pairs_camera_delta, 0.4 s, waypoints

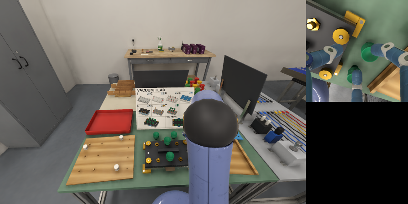R 232 214 675, -1 81 59, 100 2 -2, 48, tips 0 -32 147, 28 16 147, -28 16 146. Base. Head -3 36. Camera 665, 0 -81 -58

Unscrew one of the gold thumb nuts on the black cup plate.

position x=-16 y=-3 z=+2 rotation rx=+0.0 ry=+38.9 rz=+28.2 thumb thumb_x=+0 thumb_y=+0 thumb_z=+0 middle middle_x=+0 middle_y=+0 middle_z=+0 | base forward=+0 left=+0 turn_left=+0.0
